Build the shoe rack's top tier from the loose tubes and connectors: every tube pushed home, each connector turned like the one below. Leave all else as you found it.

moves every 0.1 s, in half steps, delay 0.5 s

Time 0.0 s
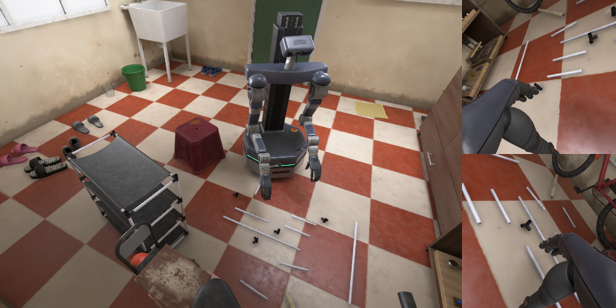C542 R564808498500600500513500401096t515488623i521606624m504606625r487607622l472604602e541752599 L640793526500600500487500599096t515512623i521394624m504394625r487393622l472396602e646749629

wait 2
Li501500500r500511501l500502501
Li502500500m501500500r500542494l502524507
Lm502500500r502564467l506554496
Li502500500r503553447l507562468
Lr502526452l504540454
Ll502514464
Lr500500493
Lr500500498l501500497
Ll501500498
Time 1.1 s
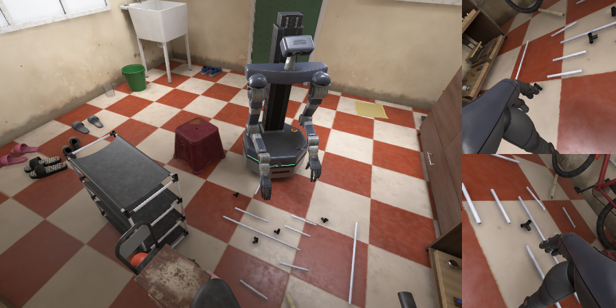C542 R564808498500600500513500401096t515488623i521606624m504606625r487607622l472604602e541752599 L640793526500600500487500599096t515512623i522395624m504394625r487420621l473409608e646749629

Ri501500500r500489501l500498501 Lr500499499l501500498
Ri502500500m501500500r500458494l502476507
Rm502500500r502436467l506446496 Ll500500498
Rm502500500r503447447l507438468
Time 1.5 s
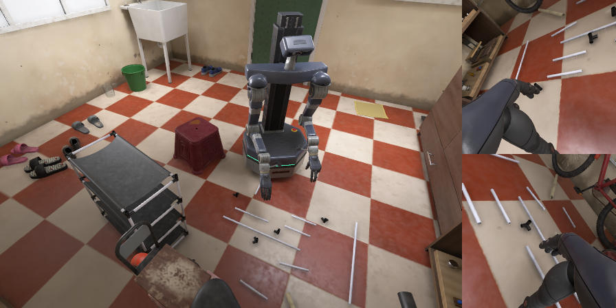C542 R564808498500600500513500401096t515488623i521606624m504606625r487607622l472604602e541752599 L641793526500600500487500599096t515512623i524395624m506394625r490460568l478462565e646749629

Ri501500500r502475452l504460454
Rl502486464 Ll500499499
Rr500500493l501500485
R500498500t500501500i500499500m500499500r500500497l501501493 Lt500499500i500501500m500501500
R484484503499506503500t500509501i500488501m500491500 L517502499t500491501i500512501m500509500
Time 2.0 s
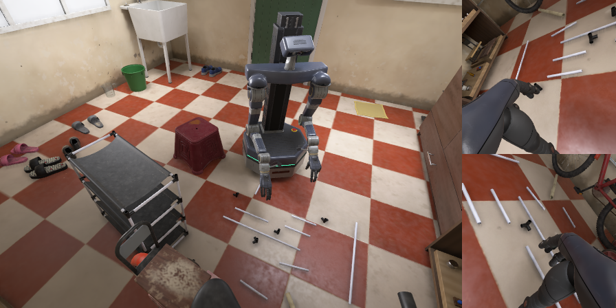C542 R564808498500600500513500401096t515488623i523605624m505606625r488565615l474580609e541752599 L641793526500600500487500599096t515512623i524395624m506394625r490460566l479462562e646749629

R457464507499516507500t500511501i500485501m500488500 L541508495t500489501i500515501m500512500
R441450510500522511500t500515501i500486501m500488500l500500499 L557512495t500485501i500514500m500512500
R437446510500522511500t500512500i500489500m500488500 L560514494t500488500i500511500m500512500
R436446508500522511500t500513500i500489500m500488500 L560514494497498499500t500487500i500512500m500512500
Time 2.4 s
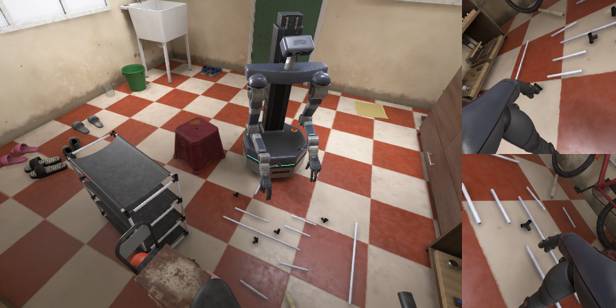C542 R564808498500600500513500401096t515488623i524605624m506606625r490540568l478538564e541752599 L641793526500600500487500599096t515512623i524395624m506394625r490460566l478461560e646749629

R435448510500524511500t500514500i500490500m500488500 L560512494t500486500i500513500m500512500
R437446510500524511500t500513500i500489500m500488500 L563512495t500487500i500512500m500512500
R439446509501522513500t500511500i500489500m500488500 L562514493t500489500i500512500m500512500
R438446507501522513500t500508500i500494500m500489500 L560514494t500491500i500505500m500512500
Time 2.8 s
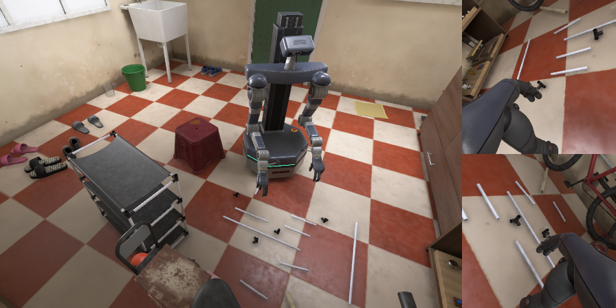C542 R557802499495600500503500400079t515499624i524591626m506595625r490540566l479539560e541752601 L648795525500600500487500599079t515501624i524409625m506405625r490460566l478461560e645749629

R437448510500524511500t500502500i500495500m500495500 L560512494t500493500i500505500m500505500
R437448510498524512500t500502500i500498500m500497500 L561512496498498501500t500498500i500502500m500505500
R437446510498522512500i500497499m500498499 L561512496t500501500i500501500m500501500
R437446510500522511500t500509499i500495499m500495499r500500498l501500498 L560514494t500495499i499504499m500505499r500500499l501500499
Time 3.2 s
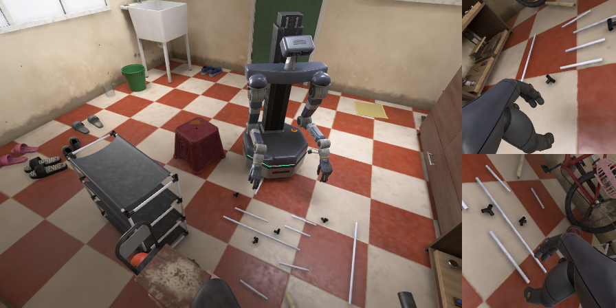C542 R542790501488599501485500401050t515515624i524579626m506581625r490540566l478539559e542752602 L662798524500600499486501599049t515485624i524424625m506419625r490460566l478461560e643750626

R439448509501522513500t500502500i500499500m500499500r501500500l501500500 L560514494t500500499i500501500m501500500l501500500
R438448507501524513500i500502500r500500501 L560512494t500494499i500503499m500503499l500500499
R436446508500524511500l500500501 L560512494499498498500t500500501i500498500m500499500r500500501l500501500
R437446510500522511500i500502500 L560514494t500500501l500501500
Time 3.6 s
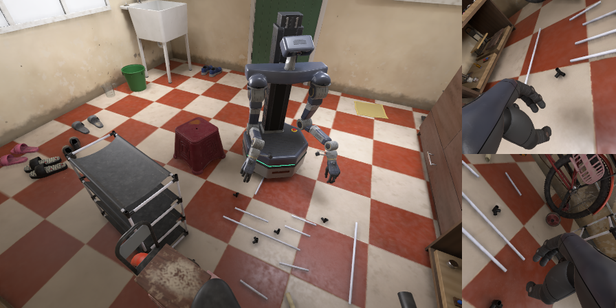C542 R530780502481598504470498404035t515521624i524571626m506571625r490540566l478539559e542752600 L673801523500600499486501599032t515476624i524430625m506429625r490460566l478461560e643751620

R437448510500522511500t500499500m500501500 L560512494i500498501l501500500
R437448510500522511500 L563512495
R436446508498522512500 L562512493l500499500
R436446508499524513500 L560512494497500499500
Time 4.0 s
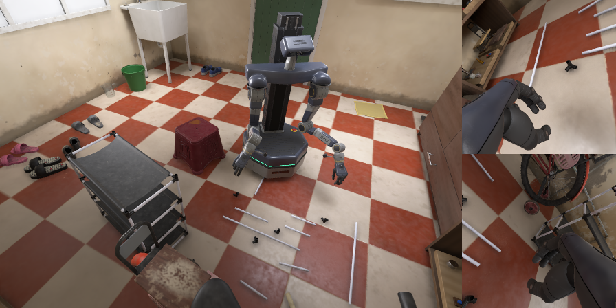C542 R514767504472596508453494412028t515525624i524568625m506569625r490540565l479539559e543752594 L688804521500600498485502599027t515475624i524433625m506432625r490460566l479461560e644752611

R437448510501524513500 L560512494
R437448510500522511500 L560512494
R437448510500522511500 L560512494500498500500
R455460506499516509500 L544510496
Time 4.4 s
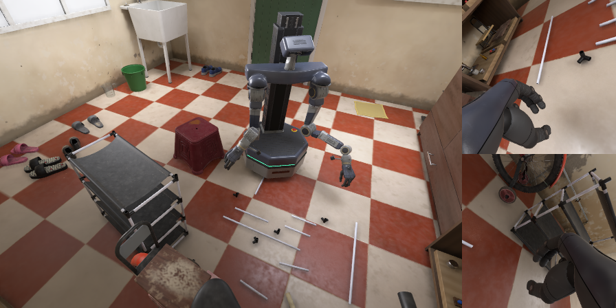C542 R500755507467594513439490421032t515524624i524570625m506570625r490540566l479539560e543752585 L702807520500600498485502599028t515474625i524432625m506432625r490460567l479461559e647752601

R479482502500508504500 L519502498
hold
hold
hold
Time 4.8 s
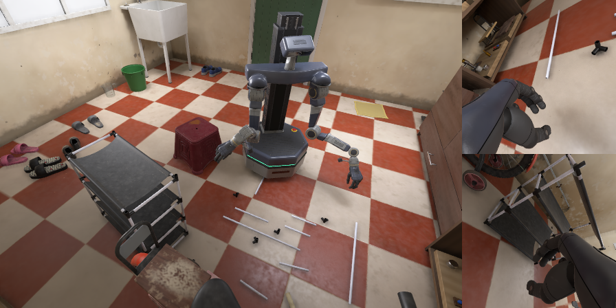C542 R485744508462591519427484433032t515523624i524570625m506570625r490540566l479539560e541749574 L715810518500600497485503599028t515475625i524432626m506432625r490460567l478461560e654750591

B500500496
B500500486
B500500473
B500500460
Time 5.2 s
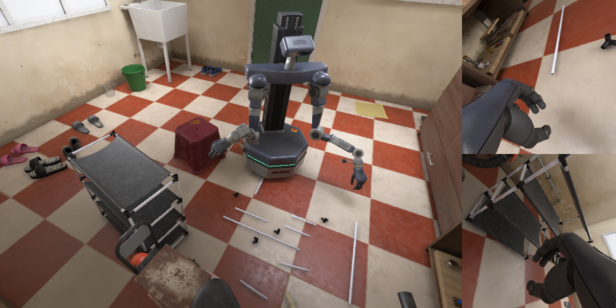C542 R479738509460589522423481439032t515523624i524570625m506570625r490540566l479539560e540748569 L721812518500600497484503599028t515475625i524432626m506432625r490460567l478461560e658749587

B500500448
B500500439
B500500432
B500500428
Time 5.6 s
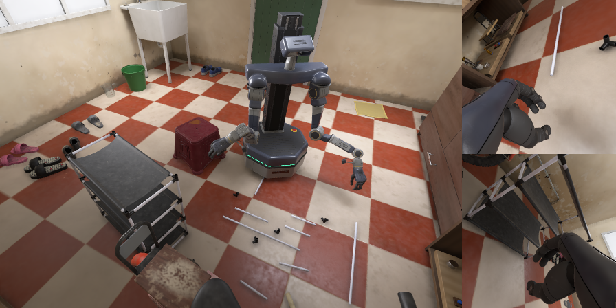C542 R478738510460589523423481440032t515523624i524570625m506570625r490540566l479539560e539748570 L720812517500600497485503599028t515475625i524432626m506432625r490460567l478461560e657749586

B500500426
B500500427
B500500430
B500500436
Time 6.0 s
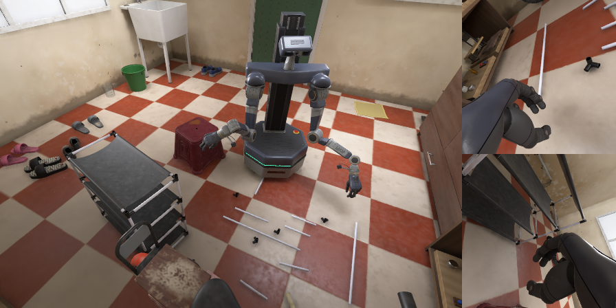C542 R465738526464589528415481450032t515523624i524570625m506570625r490540566l479539560e532748578 L705812501500600497498503600028t515475625i524432626m506432625r490460567l478461560e651749577

B500500445
B500500456
B500500467
B500500480
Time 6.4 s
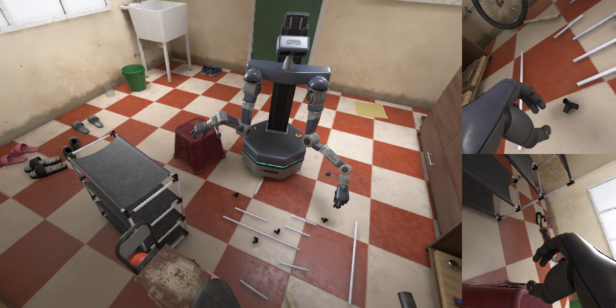C542 R445739560472589536406481473032t515523624i524570625m506570625r490540566l479539560e524748593 L672812476499600498523503597028t515475625i524432626m506432625r490460567l478461560e640749565

hold
hold
B500500500
R501506502e500506500 L500506500e500506500
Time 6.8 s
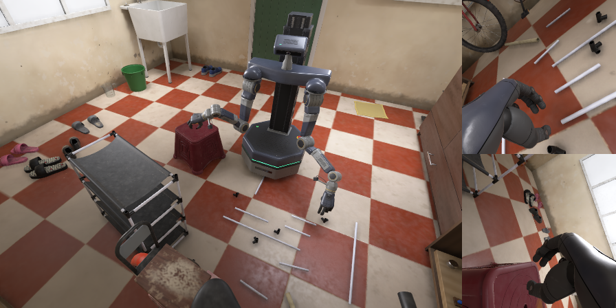C542 R437739586478589540402481489032t515523624i524570625m506570625r490540566l479539560e520748605 L646812465499600498539502592028t515475625i524432626m506432625r490460567l478461560e630749558

R501520502e500522500 L500520500e500522500
R500536500e500536500 L500534500e500536500
R500542500e500542500 L500540500e500542500
R500536500e499540498 L500536500e500540500
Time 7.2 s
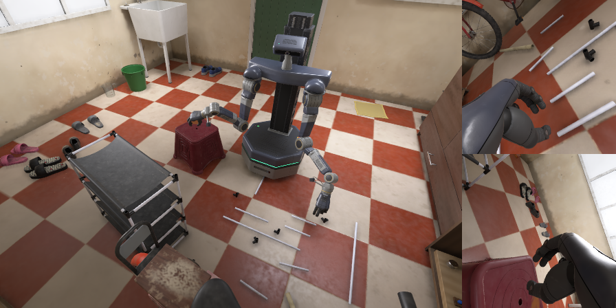C542 R436739592480589541402481493032t515523624i524570625m506570625r490540566l479539560e520748607 L641812463499600498542502591028t515475625i524432626m506432625r490460567l478461560e627749557

R501524502e499528498 L500524500e500528500
hold
hold
R500498500
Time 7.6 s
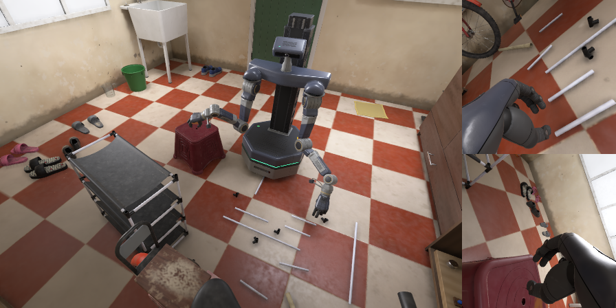C542 R436742592480589541402481493032t515523624i524570625m506570625r490540566l479539560e520752608 L641815463499600498543503590028t515475625i524432626m506432625r490460567l478461560e627753556

hold
hold
L500540500
L501580497
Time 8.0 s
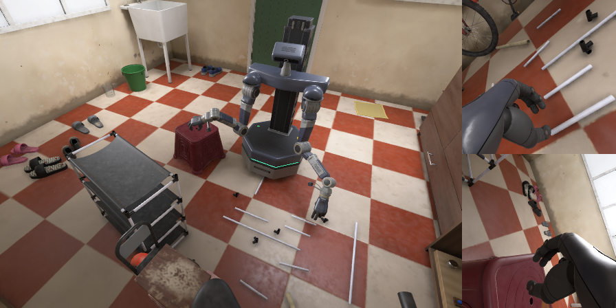C542 R436749592480589541402481493032t515523624i524570625m506570625r490540566l479539560e520758607 L641822463499600498542503590028t515475625i524432626m506432625r490460567l478461560e627759556

L500582500
L500564500
L500550500
L500538500
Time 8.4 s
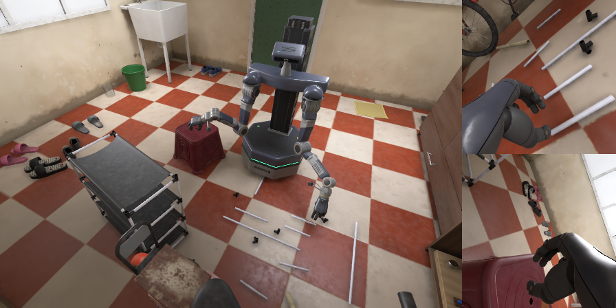C542 R436749592480589541402481493032t515523624i524570625m506570625r490540566l479539560e520758607 L641822463499600498543503590028t515475625i524432626m506432625r490460567l478461560e627759556

L500526500
L500516500
L499506498
hold
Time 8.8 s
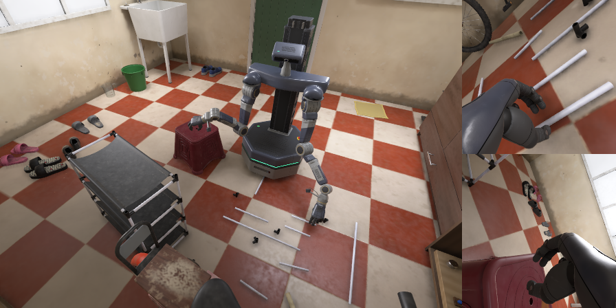C542 R436749592480589541402481493032t515523624i524570625m506570625r490540566l479539560e520758607 L641839463499600498543502590028t515475625i524432626m506432625r490460567l478461560e629757551

hold
L501502502
hold
hold
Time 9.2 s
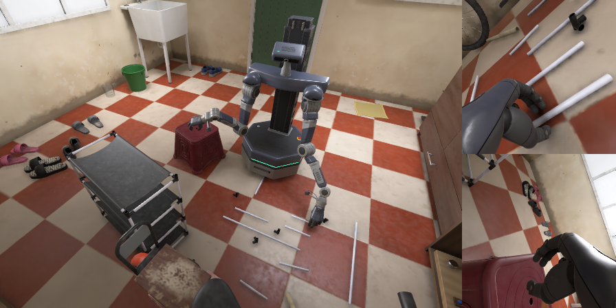C542 R436749592480589541402481493032t515523624i524570625m506570625r490540566l479539560e520758607 L640845462499600498543503590028t515475625i524432626m506432625r490460567l478461560e631755547

Lt500496500i500505500m500503501
Lt500495500i500506500m500504501
Li500506500m500505500
Lt499494500i500506500m500506500
Lt499494500i500506500m500506500
Lt499493500i500506500m500505500
L498500501t500492499i500506499m500506499
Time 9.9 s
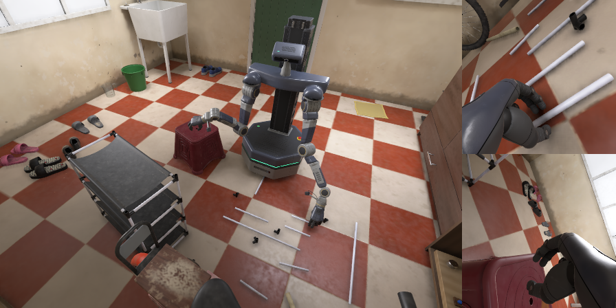C542 R436749592480589541402481493032t515523624i524570625m506570625r490540566l479539560e520758607 L641845462499600498542502591026t515474625i524434626m506433625r490460567l478461560e631755547

Lt500491499i500506500m500506500
Lt500496499i500502500m500505500
Lt500495498i499502499m500500499r500500499
Lt501490497i499504498m500502498r500500498l500500499
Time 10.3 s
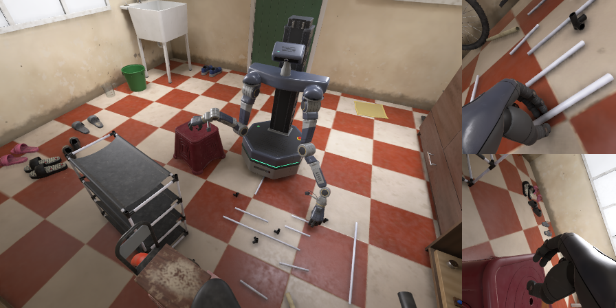C542 R436749592480589541402481493032t515523624i524570625m506570625r490540566l479539560e520758607 L641845462499600498542502591016t515471625i524441626m506440626r490460567l478461560e631755547

Lt501486496i499505498m500504497r500500497l501500497
Li499506498r500500497
L500500500r500500497
Lr500500497l501500498
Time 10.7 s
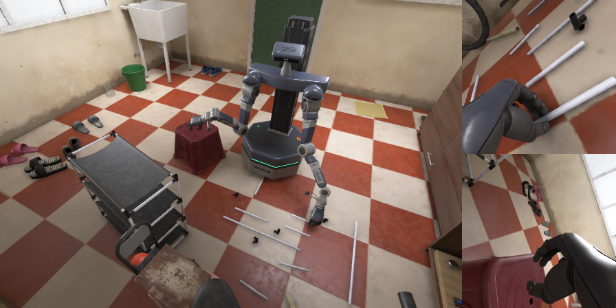C542 R436749592480589541402481493032t515523624i524570625m506570625r490540566l479539560e520758607 L641845462499600498543503590009t515468625i524445626m506444626r490460567l478461560e631755547

L500502500r500500497l501500498
hold
Lr500500497l500500498
L500500500
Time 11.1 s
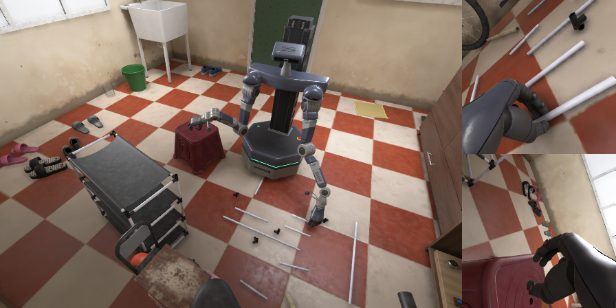C542 R436749592480589541402481493032t515523624i524570625m506570625r490540566l479539560e520758607 L641845462499600498542503590007t515466625i524444626m506443625r490460563l479461557e631755547

Lt502488497r500499497l500500498
hold
Lr500499498l500499498
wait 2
R524492479490498491500 L500492500r499499499l500499499
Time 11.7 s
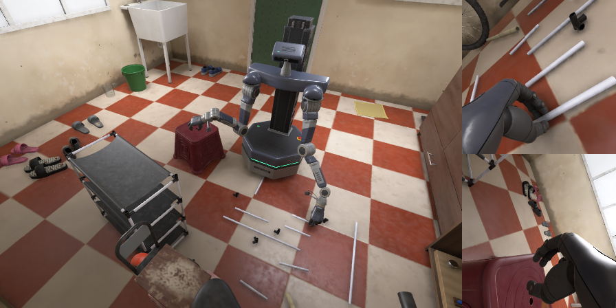C542 R436749592480589541402481493032t515523624i524570625m506570625r490540566l479539560e520758607 L641845462499600498542502591007t515466625i524444626m506443625r490460559l479460553e631755547

R548486455480494483500 L499484503
R557484445474494481500 L500470500
R558484447474494481500 L500458500
R556484448476494480500 L496448502
R556484448476494480500 L490440502
R556486448476494480500 L483436505505498507500
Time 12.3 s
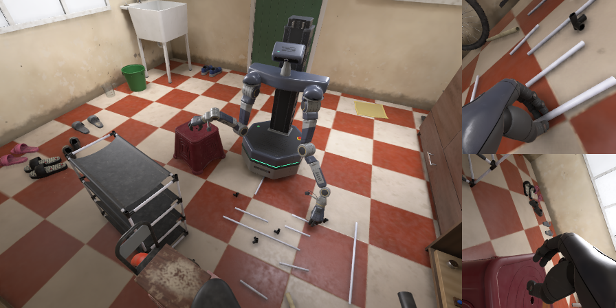C542 R436749592480589540402482493032t515523624i524570625m506570625r490540566l479539560e519758606 L641845462499600498542502590007t515466625i524444626m506443625r490459557l478460552e631755547

R555486446476494480500 L473434509512498512500
R555486446474494481500e522484456 L462436512517498519500
R556484448474494481500e548478438 L452438516522498525500
R556486448476494480500e560472433 L446440516525498528500
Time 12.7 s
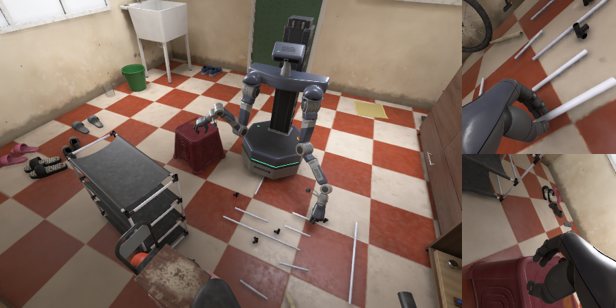C542 R451745578494598520401496490032t515523624i524570625m506570625r490540566l479539560e518755600 L640836463499600498542503591007t515466625i524444626m506443625r490458556l478459551e629757552

R556488448476492480500e562468441 L442440516525498528500
R556488448476494480500e558470451 L440440517525498528500
R555486446476494480500e552472463 L441442519525498528500
R555488446476494480500e545478474 L442442518524498527500
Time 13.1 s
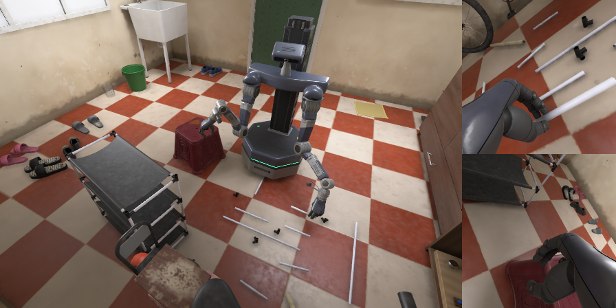C542 R462743567507600504401507486032t515523624i524570625m506570625r490540566l479539560e520752593 L635824464493600503541500591007t515466625i524444626m506443625r490458556l478459551e627759556

R553488447474494481500e549478477 L441442519524498527500
R554488449474494481500e553476477 L441444519525498528500
R556488448476494480500e548480486 L441442519525498528500
R555488446477494482500e542488497 L441442519525498528500
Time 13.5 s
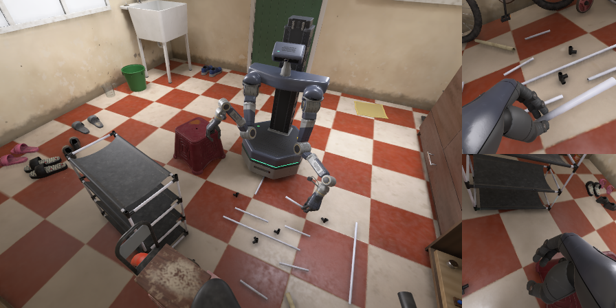C542 R477739553524596485405520477032t515523624i524570625m506570625r490540566l479539560e534746580 L621809469470593522541491591007t515466625i524444626m506443625r490458556l478459551e625757553

R555488446475494482500 L440444521524498527500
R557488445474494481500 L440444521524498527500
R555488446476494480500 L439444520525498528500
R555490446476494480500 L439444520525498528500t502489497i498507497r500499499
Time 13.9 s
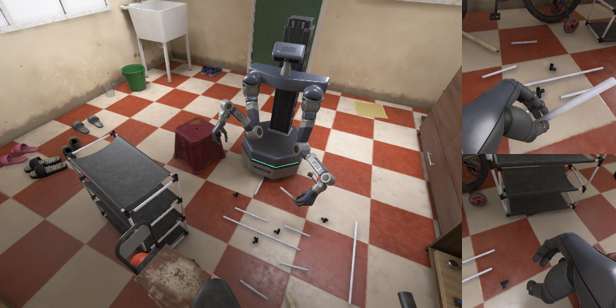C542 R488737542537588471409528469032t515523624i524570625m506570625r490540566l479539560e545741575 L609798473454581536541484590007t515466625i524444626m506443625r490458556l478459551e623756550

R555490446474494481500 L440444521524498527500
R557490445474494481500 L440444521524498527500
R557490445474494481500 L440446521525496528500
R555490446476494480500 L440446521525496528500
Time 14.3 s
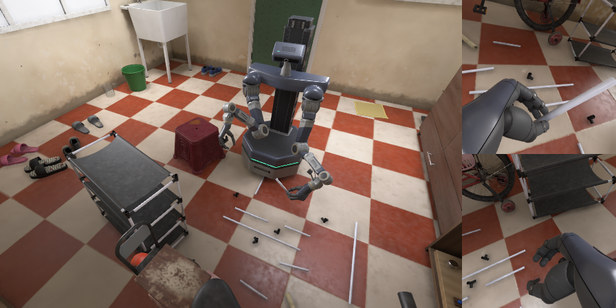C542 R502734529551575458415534460032t515523624i524570625m506570625r490540566l479539560e554739575 L595785478438562548544476587007t515466625i524444626m506443625r490458556l478459551e620755549

R555490446476494480500 L438446522524498527500
R557490445474494481500 L438446522524498527500
R557490445475494482500 L438446522523498527500
R557490445477494482500 L438446522523498529500
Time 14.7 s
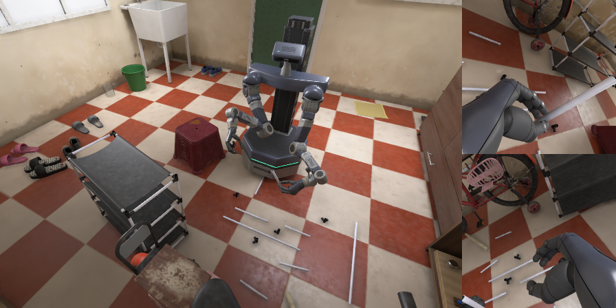C542 R516731515565555448424539447032t515523624i524570625m506570625r490540566l479539560e562738578 L579770483426535557549469582007t515466625i524444626m506443625r490457556l478459551e616755550

R552490449477494482500 L440450523524498527500
R532494469485498489500 L463468516515498515500
R511498491494500496500
L500498500
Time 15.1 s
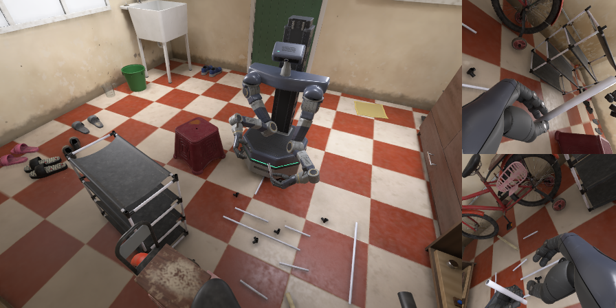C542 R528728504574537443432539438032t515523624i524570625m506570625r490540566l479539560e569738582 L567759487421511560553466577007t515466625i524444625m506443625r490457556l478459551e612756554

hold
hold
hold
hold
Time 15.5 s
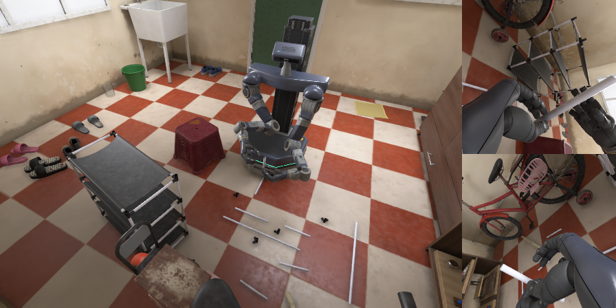C542 R540726492580516442441536428032t515523624i524570625m506570625r490540566l479539560e573737585 L554746492420484558559464572007t515466625i524444625m506443625r490457556l478459551e610756558

R499496503
hold
R498498501
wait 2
R523500488497500503500
R542500476492498508500
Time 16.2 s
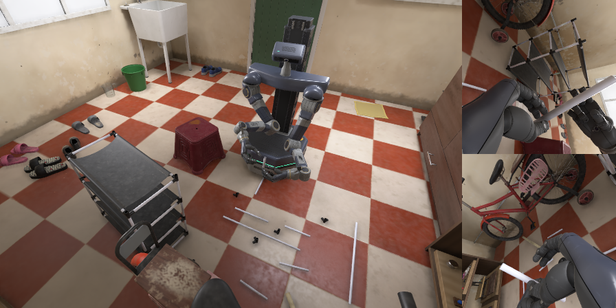C542 R540726492580516442441536428032t515523624i524570625m506570625r490540566l479539560e573737585 L554746491420484558559464572007t515466625i524444625m506443625r490457556l478459551e610756558

R538502477
R520502487
R516500491
R514500492
R508500494
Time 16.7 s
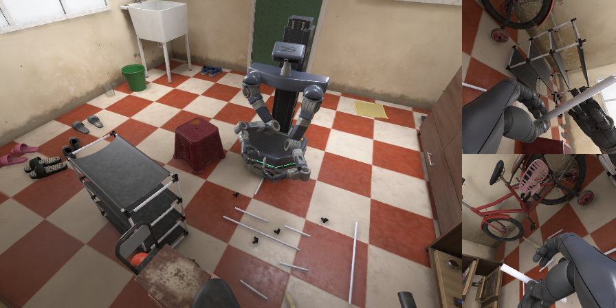C542 R540726492580516442440536428032t515523624i524570625m506570625r490540566l479539560e574737586 L554746492420484558559464572007t515466625i524444625m506443625r490457556l478459551e610756558

hold
hold
hold
Rt500505500i500496500m500495500
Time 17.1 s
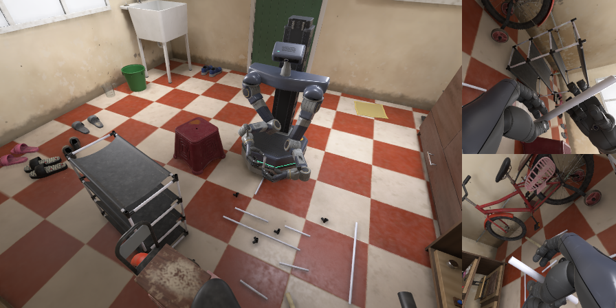C542 R548726487580517442440532427032t515523624i524570625m506570625r490540566l479539560e576737588 L554746492420484558559464572007t515466625i524444625m506443625r490457556l478459551e610756558

hold
Rt500505500i500496500
Rt500504500i500496500m500495500
Rt500504500i500496500m500495500
Rt500504500i500495500m500495500
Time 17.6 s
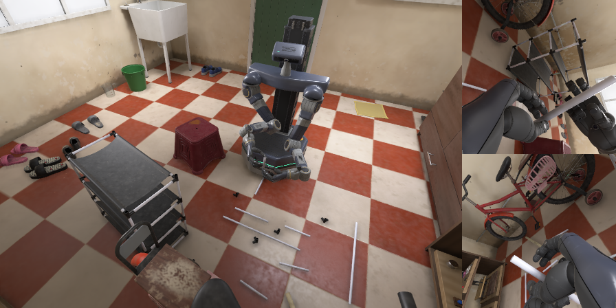C542 R549726487580517442440532427032t515523624i524570625m506570625r490540566l479539560e576737588 L554746492420484558559464572007t515466625i524444625m506443625r490457556l478459551e610756558

Rt500504500i500495500m500495500
Rt500504500i500495500m500495500
Rt500504500i500495500
Rt500501500i500499500m500499500
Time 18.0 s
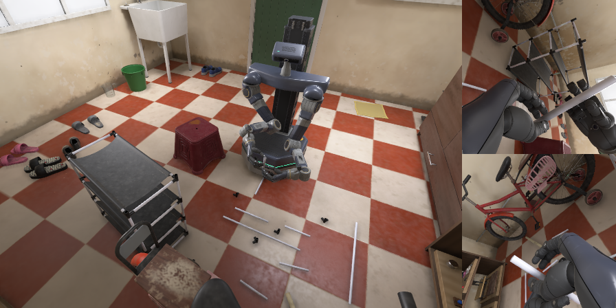C542 R549726487580517442440532427020t515529624i524565625m506564625r490540566l479539560e576737588 L554746492420484558559464572007t515466625i524444625m506443625r490457556l478459551e610756558

Rt501513496i499495498m500494497r500500498l500500499
Rt503524490i498490496m500489494r500500497l500500497
Rt503526489i498489495m499488493l501500497
Rt502524490i498488496m499487494r500500497
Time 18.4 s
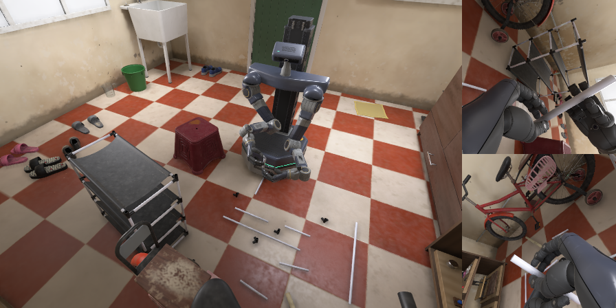C542 R549726487580517442440532427011t515533625i524559625m506559626r490540566l479539560e576737588 L554746492420484558559464572007t515466625i524444625m506443625r490457556l478459551e610756558

Rt502522491r500500497l501501498 Lt501489497i499506498m499505498
Ri498489496m500488494l501500498
Rt502521492m499489495r500500497l500500498
Rt502519492i498491496m499490495r500500497l500500498
